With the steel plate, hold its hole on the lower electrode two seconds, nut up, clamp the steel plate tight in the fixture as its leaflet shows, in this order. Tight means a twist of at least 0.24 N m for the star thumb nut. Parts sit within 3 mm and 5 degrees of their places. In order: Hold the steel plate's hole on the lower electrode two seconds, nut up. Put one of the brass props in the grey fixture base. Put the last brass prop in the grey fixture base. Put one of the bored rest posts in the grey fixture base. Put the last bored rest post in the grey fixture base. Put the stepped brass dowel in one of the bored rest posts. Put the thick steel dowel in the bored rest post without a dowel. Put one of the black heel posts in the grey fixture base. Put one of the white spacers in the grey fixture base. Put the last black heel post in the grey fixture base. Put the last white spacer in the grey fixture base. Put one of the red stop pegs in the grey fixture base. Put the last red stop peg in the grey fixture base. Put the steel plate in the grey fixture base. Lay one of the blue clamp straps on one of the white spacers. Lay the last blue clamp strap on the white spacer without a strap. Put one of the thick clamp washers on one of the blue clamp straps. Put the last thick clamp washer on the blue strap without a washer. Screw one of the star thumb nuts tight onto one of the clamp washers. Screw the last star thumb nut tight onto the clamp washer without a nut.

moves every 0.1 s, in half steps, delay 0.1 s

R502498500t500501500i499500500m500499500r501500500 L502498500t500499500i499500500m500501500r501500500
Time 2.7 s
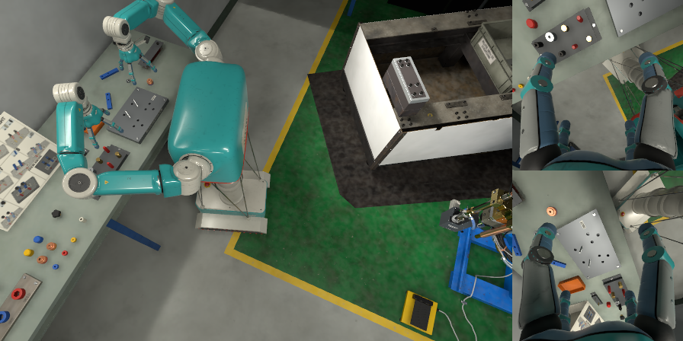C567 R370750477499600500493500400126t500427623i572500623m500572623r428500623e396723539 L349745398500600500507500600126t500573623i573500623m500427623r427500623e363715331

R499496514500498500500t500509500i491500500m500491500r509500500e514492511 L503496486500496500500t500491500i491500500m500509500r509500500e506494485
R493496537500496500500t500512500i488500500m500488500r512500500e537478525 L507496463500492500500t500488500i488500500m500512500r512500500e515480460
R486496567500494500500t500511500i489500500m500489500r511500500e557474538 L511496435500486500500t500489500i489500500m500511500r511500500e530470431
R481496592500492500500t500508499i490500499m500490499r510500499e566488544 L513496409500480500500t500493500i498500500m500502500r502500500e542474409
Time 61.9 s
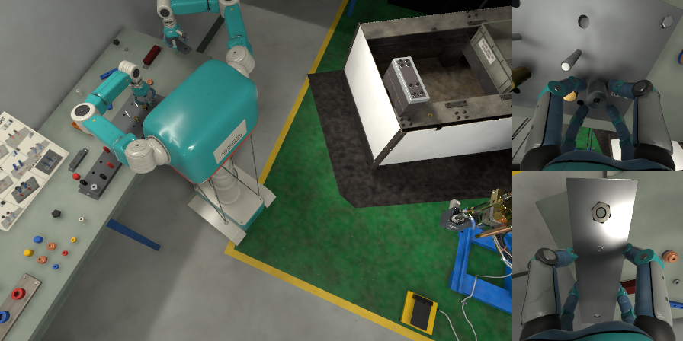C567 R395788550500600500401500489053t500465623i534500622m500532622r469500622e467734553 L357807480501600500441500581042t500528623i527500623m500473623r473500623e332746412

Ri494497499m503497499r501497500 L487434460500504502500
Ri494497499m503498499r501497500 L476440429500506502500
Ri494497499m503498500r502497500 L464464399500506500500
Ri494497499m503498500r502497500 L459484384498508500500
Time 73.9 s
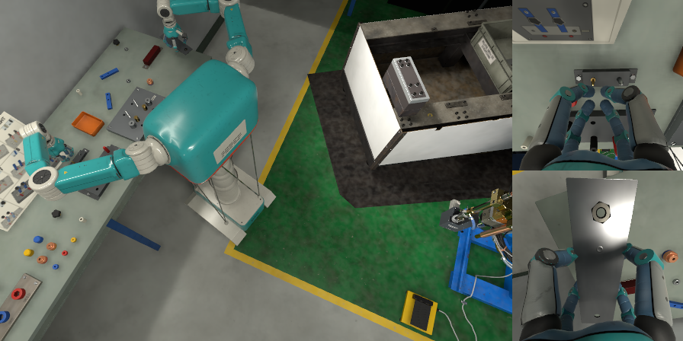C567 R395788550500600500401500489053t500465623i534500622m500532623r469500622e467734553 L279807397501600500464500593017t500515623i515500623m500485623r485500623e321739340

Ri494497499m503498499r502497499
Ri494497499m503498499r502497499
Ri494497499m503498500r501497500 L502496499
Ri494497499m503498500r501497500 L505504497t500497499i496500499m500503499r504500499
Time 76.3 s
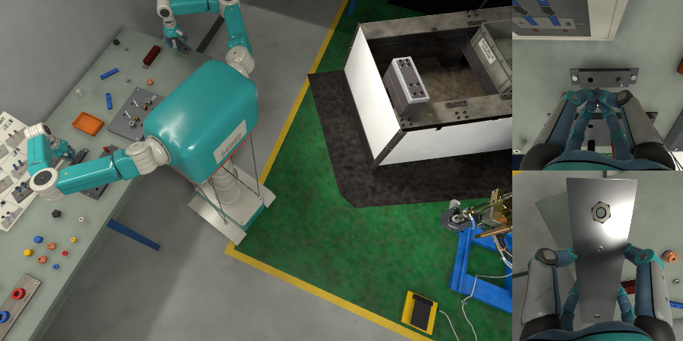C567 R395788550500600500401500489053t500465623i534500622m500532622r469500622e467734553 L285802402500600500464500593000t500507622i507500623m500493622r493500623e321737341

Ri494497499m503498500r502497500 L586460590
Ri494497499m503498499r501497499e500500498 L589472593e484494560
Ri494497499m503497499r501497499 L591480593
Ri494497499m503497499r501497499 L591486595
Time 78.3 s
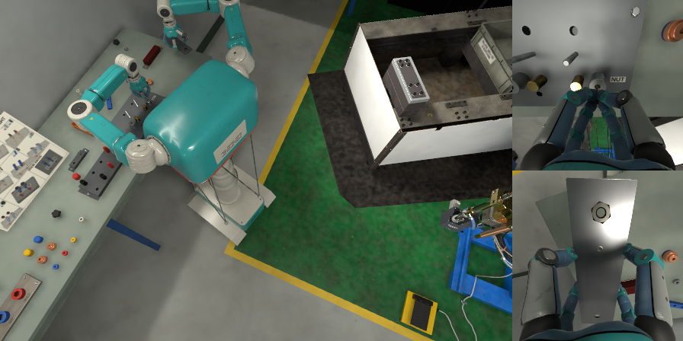C567 R395788550500600500401500489053t500465623i534500622m500532622r469500622e467734553 L357800480500600500463500593000t500507622i507500623m500493622r494500623e332743413

Ri494497499m503498500r501497500
Ri494497499m503498500r501497500 L502500499
Ri494497499m503498500r501497500 L504506499
Ri494497499m503498500r501497500 L504508499
Ri494497499m503497500r502497500 L502506499
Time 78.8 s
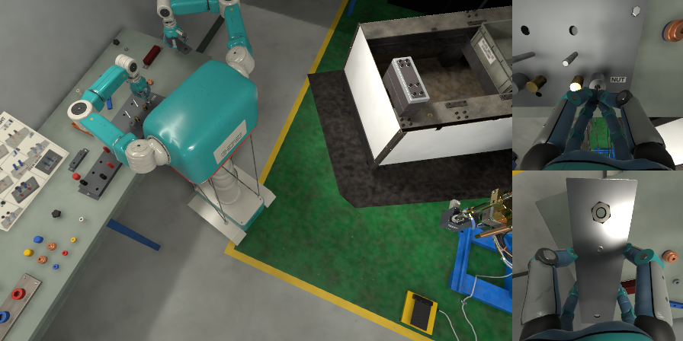C567 R395788550500600500401500489053t500465623i534500622m500532622r469500622e467734553 L358801480500600500463500593000t500507622i507500623m500493622r494500623e332744413

Ri494497499m503497500r502497500 L502506499
Ri494497499m503497499r502497500 L502508499
Ri494497499m503498499r502497500 L502508499
Ri494497499m503498499r502497500 L500506498
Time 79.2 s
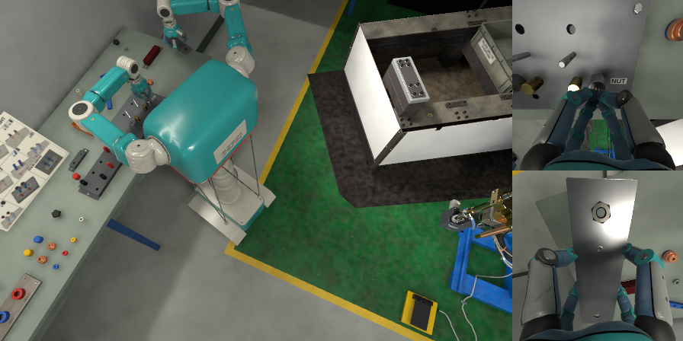C567 R395788550500600500401500489053t500465623i534500622m500532622r469500622e467734553 L358804480500600500463500593000t500507622i507500623m500493622r494500623e332745413

Ri494497499m503498500r502497500 L500506498
Ri494497499m503498500r501497500 L500506498
Ri494497499m503498500r501497499 L502506499
Ri494497499m503498499r502497499 L502508499
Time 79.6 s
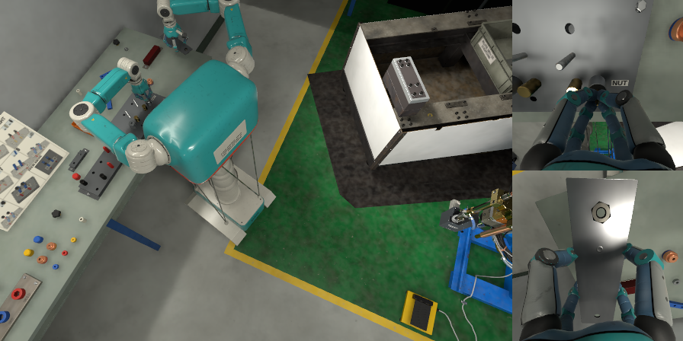C567 R395788550500600500401500489053t500465623i534500622m500532622r469500623e467734553 L358805480500600500463500593000t500507622i507500623m500493622r494500623e332746413

Ri494497499m503498499r502497499 L500506498
Ri494497499m503498500r501497500
Ri494497499m503498500r501497500
Ri494497499m503498500r501497500
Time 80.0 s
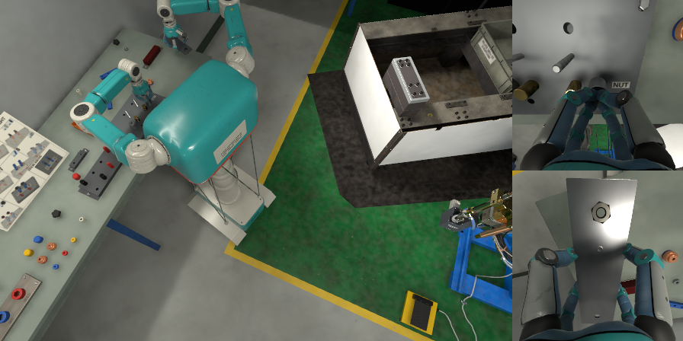C567 R395788550500600500401500489053t500465623i534500622m500532622r469500622e467734553 L358807480500600500463500593000t500507622i507500623m500493622r494500623e332747413

Ri494497499m503497500r501497500
Ri494497499m503498500r501497500
Ri494497499m503498500r501497500 L502502500
Ri494497499m503498500r502497500 L502504500
Ri494497499m503498500r502497500 L500498498
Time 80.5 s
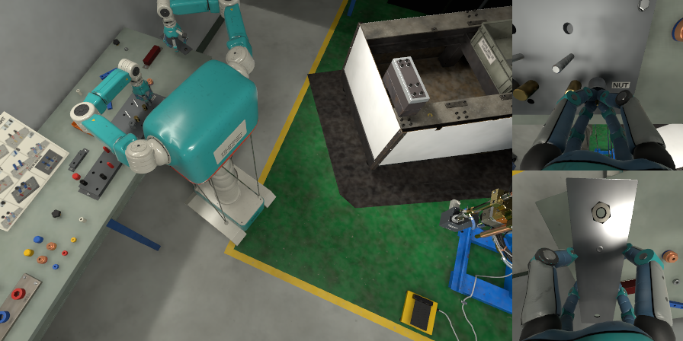C567 R395788550500600500401500489054t500465623i534500622m500532623r469500622e467734553 L358807480500600500463500593000t500507622i507500623m500493622r494500623e332747413

Ri494497499m503497499r502497499
Ri494497499m503497499r501497499
Ri494497499m503497499r501497500
Ri494497499m503498500r501497500
Ri494497499m503498500r501497500
Ri494497499m503498500r502497500 Lt500490494i484501490m501514491r516501490
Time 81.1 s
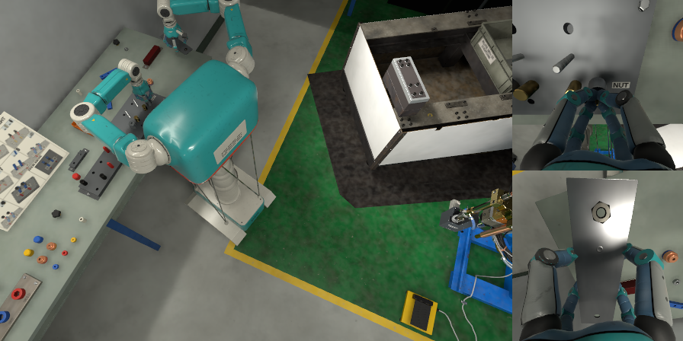C567 R395788550500600500401500489053t500465623i534500622m500532622r469500622e467734553 L358807480500600500463500593000t500507622i507500623m500493622r494500623e332747413

Ri494497499m503498500r502497500 Lt500496498i494500497m500506497r506500497
Ri494497499m503498500r502497500 Lt500501500i501500500m500499500r499500500
Ri494497499m503498499r502497499 Lt500502500i502500500m500498500r498500500
Ri494497499m503497499r501497500 L502498499t500503500i503500500m500497500r497500500
Ri494497499m503497499r501497500 Lt500504500i504500500m500496500r496500500
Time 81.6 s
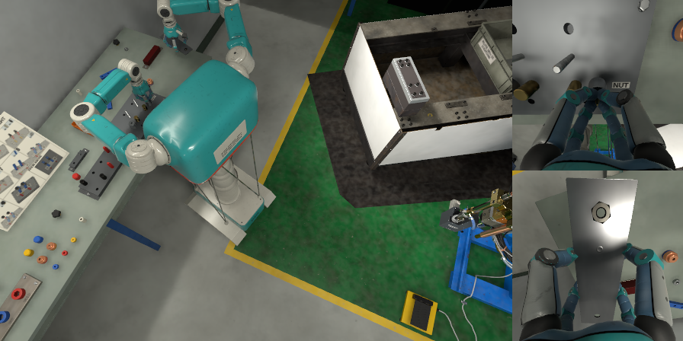C567 R395788550500600500401500489053t500465623i534500622m500532622r469500622e467734553 L358807480500600500463500593005t500509623i509500623m500491623r492500623e332747413

Ri494497499m503498500r501497500 Lt500506500i507500500m500494500r492500500
Ri494497499m503498500r502497500 Lt500506500i507500500r492500500
Ri494497499m503498500r502497500 Lt500506500i505500500r495500500
Ri494497499m503498500r502497500 Li502500501
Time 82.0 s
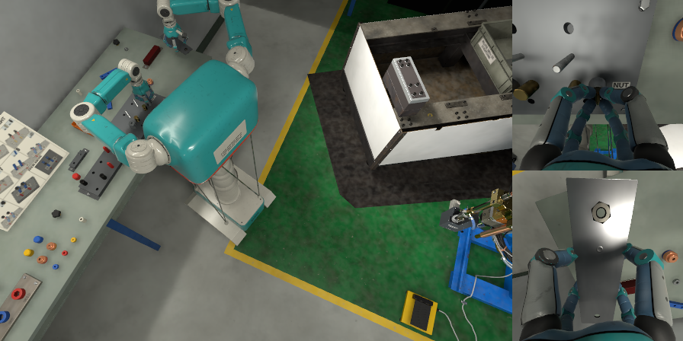C567 R395788550500600500401500489053t500465623i534500622m500532622r469500622e467734553 L358807479500600500463500593015t500515623i515500622m500486623r485500623e332747413

Ri494497499m503498499r502497499 Lt500500501r500500501
Ri494497499m503497499r502497499 Li500500501
Ri494497499m503497499r501497499 L500496500t500498500
Ri494497499m503498500r501497500 L500494498
Ri494497499m503498500r501497500 L502492499
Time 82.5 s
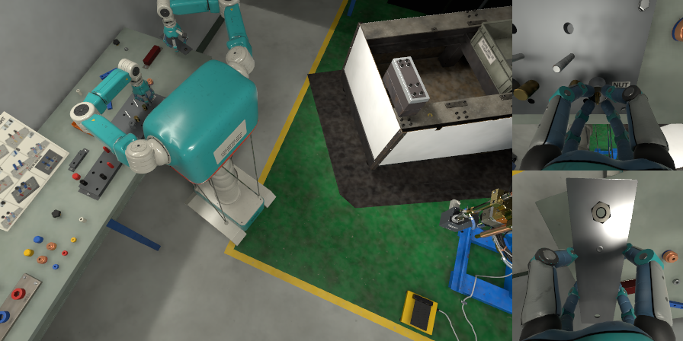C567 R395788550500600500401500489053t500465623i534500622m500532622r469500622e467734553 L358806480500600500463500593017t500515623i516500623m500485623r484500624e332746413

Ri494497499m503498500r501497500 L502478499
Ri494497499m503498500r502497500 L500460498t500501500i501500499m500498500r499500499
Ri494497499m503498500r502497500 L485444484
Ri494497499m503498500r502497500 L467436466t500501500i501500500r499500500
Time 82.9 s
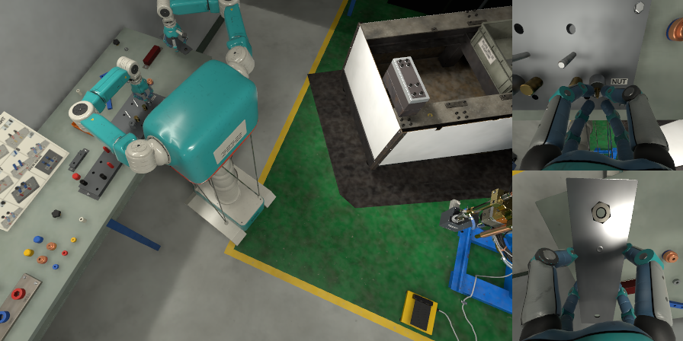C567 R395788550500600500401500489053t500465623i534500622m500532622r469500622e467734553 L357799478500600500463500593019t500516623i516500623m500484623r484500623e331742411

Ri494497499m503497500r501497500 L442450441
Ri494497499m503497500r501497500 L422474422
Ri494497499m503497499r501497499 L413490414
Ri494497499m503498499r502497499 L412494412
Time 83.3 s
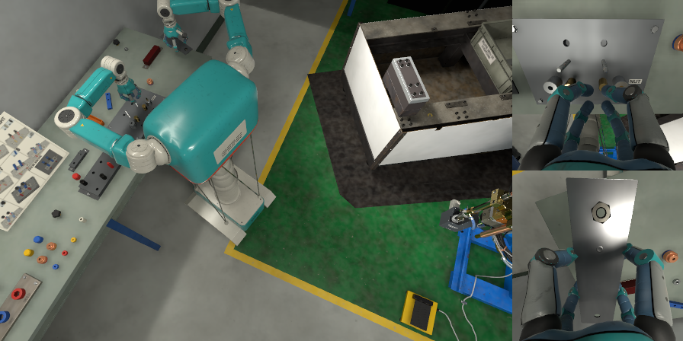C567 R395788550500600500401500489053t500465623i534500622m500532623r469500622e467734553 L341792463500600500463500593020t500516623i517500623m500483623r483500623e321738394

Ri494497499m503498499r502497499 L412498412
Ri494497499m503498500r501497500 L411498414
Ri494497499m503498500r501497500 L413498414
Ri494497499m503498500r501497500 L413498414
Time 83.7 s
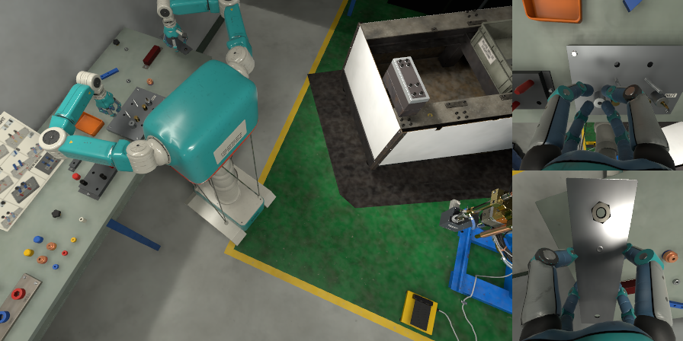C567 R395788550500600500401500489053t500465623i534500622m500532622r469500622e467734553 L323792446500600500463500593020t500516623i517500623m500483623r483500623e317737372

Ri494497499m503498500r501497500 L411502414
Ri494497499m503498499r501497500 L413504414
Ri494497499m503497499r501497500 L413510414
Ri494497499m503497499r501497500 L413518414
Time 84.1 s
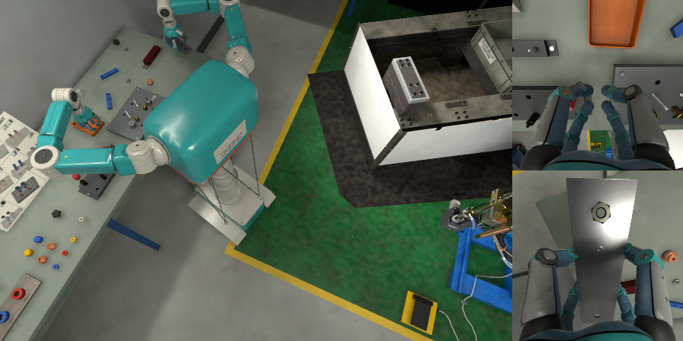C567 R395788550500600500401500489053t500465623i534500622m500532622r469500622e467734553 L304793427500600500463500593020t500516623i517500623m500483623r483500623e317737355

Ri494497499m503498500r502497500 L420528420
Ri494497499m503498500r502497500 L428538430
Ri494497499m503498500r502497500 L450544449
Ri494497499m503498500r501497500 L472544471
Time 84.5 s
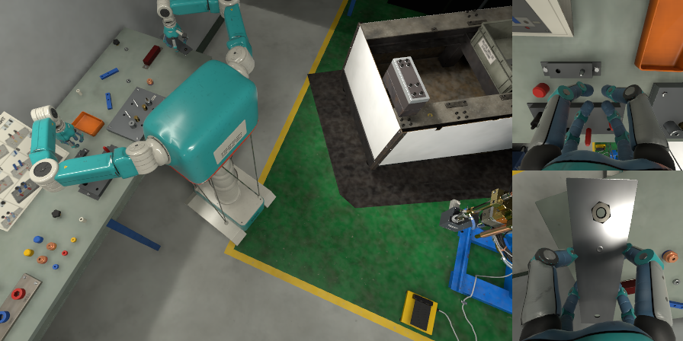C567 R395788550500600500401500489053t500465623i534500622m500532622r469500622e467734553 L287801411500600500463500593020t500516623i517500623m500483623r483500623e319740346

Ri494497499m503498500r501497500 L491528488
Ri494497499m503498500r501497500
Ri494497499m503498500r502497500
Ri494497499m503497499r502497499
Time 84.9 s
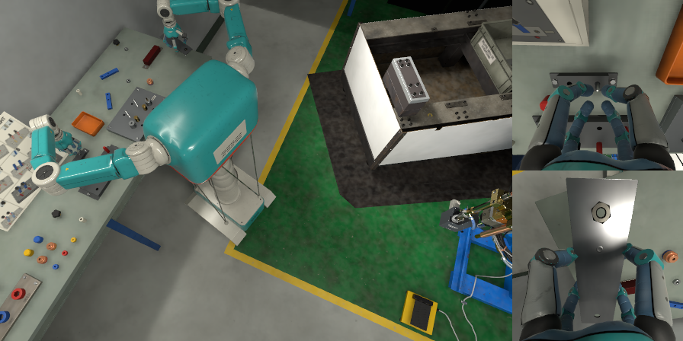C567 R395788550500600500401500489054t500465623i534500622m500532623r469500622e467734553 L284807408500600500463500593020t500516623i517500623m500483623r483500623e319742346

Ri494497499m503497499r502497499
Ri494497499m503497499r501497499
Ri494497499m503498500r501497500 L500496500
Ri494497499m503498500r501497500 L500494500
Ri494497499m503498500r501497500
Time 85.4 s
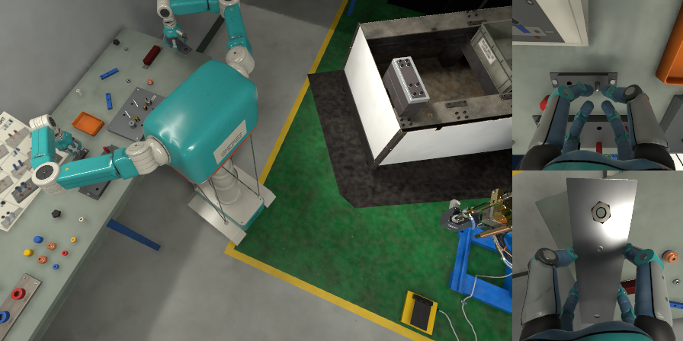C567 R395788550500600500401500489053t500465623i534500622m500532622r469500622e467734553 L284807408500600500463500593020t500516623i517500623m500483623r483500623e319741346

Ri494497499m503498500r502497500
Ri494497499m503498500r502497500
Ri494497499m503498500r502497500
Ri494497499m503497499r501497500 L503504497t500499500i498500499m500501500r503500499
Ri494497499m503497499r501497500 L505518495t500495498i491500496m500507497r509500496
Ri494497499m503497499r501497500 L505528495t500499500i498500499m500501500r503500499
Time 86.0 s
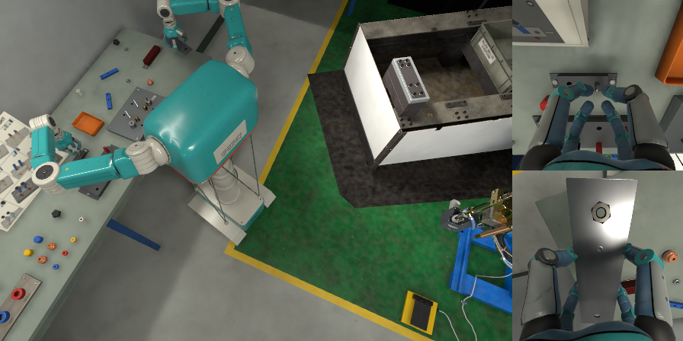C567 R395788550500600500401500489053t500465623i534500622m500532622r469500622e467734553 L285808408500600500463500593017t500515623i515500622m500484622r486500622e319742346

Ri494497499m503498500r502497500 L505530497t500495498i492500497m500508497r508500497
Ri494497499m503498500r502497500 L502524499t500501501i502500501m500499501r499500501
Ri494497499m503498500r502497499 L502514499i503500502m500498502r496500502
Ri494497499m503498500r502497500 L502506499t500498501i500500502m500501502r500500502
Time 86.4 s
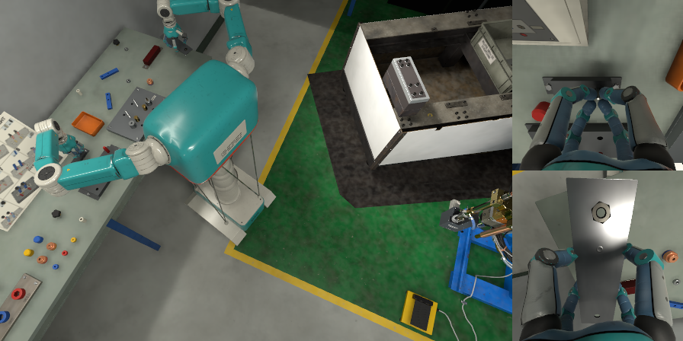C567 R395788550500600500401500489053t500465623i534500622m500532622r469500623e467734553 L285814408500600500463500593012t500513622i511500621m500488621r490500621e319745346

Ri494497499m503498500r501497500 L500502498
Ri494497499m503498500r501497500 Lt500496500i496500500m500505500r504500500
Ri494497499m503497499r502497499 Lt500496500i496500500m500505500r505500500
Ri494497499m503497499r502497499 Lt500496500i496500500m500505500r505500500
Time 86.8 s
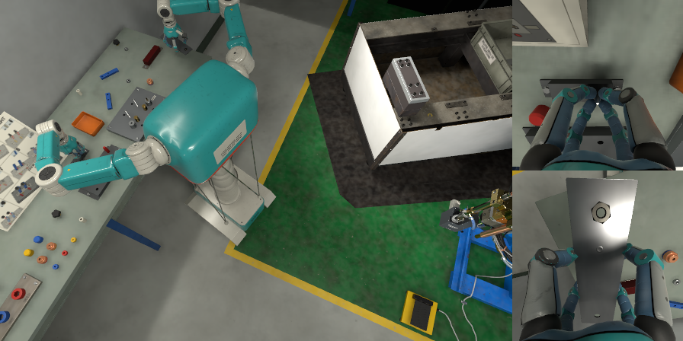C567 R395788550500600500401500489053t500465623i534500622m500532623r469500622e467734553 L285815408500600500463500593007t500510623i510500623m500490623r490500623e319745346

Ri494497499m503497499r501497499 Lt500501500i499500500r499500500
Ri494497499m503498500r501497500 Lt500496497i493500496m500508495r507500495
Ri494497499m503498500r501497500 Lt500490494i486500491m500514490r515500490
Ri494497499m503498500r501497500 Lt500488493i484500490m500516489r517500489
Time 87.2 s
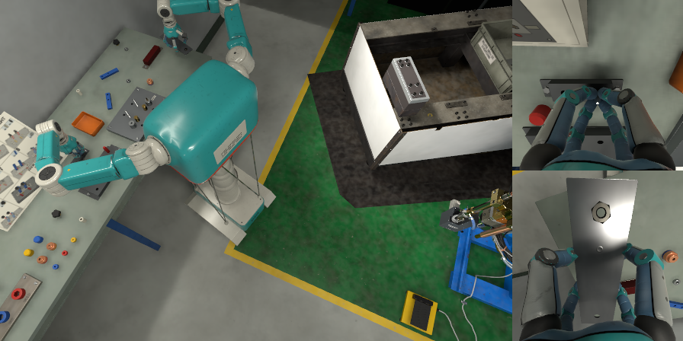C567 R395788550500600500401500489053t500465623i534500622m500532622r469500622e467734553 L285815407500600500463500593004t500510623i509500623m500492623r491500623e319745346

Ri494497499m503498500r502497500 L502486499t500491495i488500493m500512493r513500493
Ri494497499m503498500r502497500 L502466499
Ri494497499m503498500r502497500 L513446507
Ri494497499m503497499r501497500 L536430523e501464496
